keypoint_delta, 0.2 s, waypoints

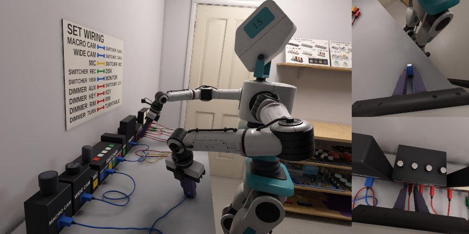R -169 420 1206, -39 92 4, 10 0 99, 22. L 94 452 692, 25 91 35, 82 0 -58, 19. Base. Camera 468, 2 23 97, 100 -9 0

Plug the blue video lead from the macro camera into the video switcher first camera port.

R508483499501500500501500500 L498485500485500512515500490 B500500500
